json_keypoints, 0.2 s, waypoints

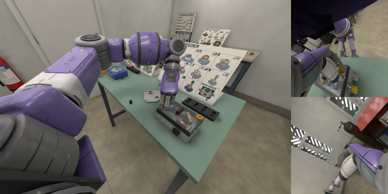R 454 -298 496, 96 28 5, 28 -95 -11, 96, tips 15 -12 123, 21 106 124, 4 106 125, -13 107 122. L 438 260 91, 0 0 -100, 78 63 0, 32, tips 15 -23 124, 23 -70 125, 6 -70 125, -10 -40 66. Base. Head 49 37. Camera 169 66 376, 52 60 -61, 76 -65 0
{"right": {"points": [338.5, -331.0, 490.1, 437.6, -242.6, 502.1, 469.9, -353.3, 489.3], "thumb": [15.0, -12.0, 123.1], "index": [21.1, 105.6, 124.2], "middle": [4.0, 106.3, 125.3], "ring": [-12.5, 106.7, 121.6]}, "left": {"points": [438.5, 259.6, 211.0, 458.3, 276.2, 90.9, 417.7, 243.3, 91.0], "thumb": [15.4, -23.0, 124.2], "index": [23.4, -70.3, 125.2], "middle": [5.8, -70.1, 125.0], "ring": [-9.9, -40.0, 65.6]}, "base": [0.0, 0.0, 0.000], "head": [0.863, 0.654]}

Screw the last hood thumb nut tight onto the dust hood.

{"right": {"points": [338.5, -331.0, 490.2, 437.6, -242.7, 502.1, 469.9, -353.4, 489.4]}, "left": {"points": [437.7, 261.6, 209.0, 455.3, 274.8, 88.9, 420.7, 247.3, 89.0], "thumb": [14.6, -27.3, 124.2], "index": [23.5, -66.9, 125.2], "middle": [5.8, -66.6, 125.1], "ring": [-9.9, -40.0, 65.7]}, "base": [-0.1, 0.2, 0.000]}
